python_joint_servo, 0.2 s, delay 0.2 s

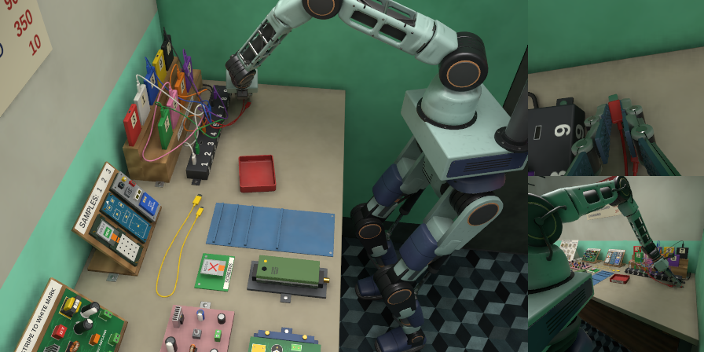R joints 22 63 -9 84 -58 36 -57, 490 -444 24, -11 -64 -76, -99 17 0, 15. Torso joints 397. Base. Camera 676 949 1044, -13 -69 -71, -98 18 0
arm.servo_j([0.386, 1.096, -0.166, 1.462, -1.008, 0.630, -1.001])
arm.gripper.move(0.015)
torso.move(0.397)
base.move(0.000, 0.000, 0.000)

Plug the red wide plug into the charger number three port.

arm.servo_j([0.396, 1.029, -0.151, 1.490, -0.988, 0.655, -1.049])
arm.gripper.move(0.000)
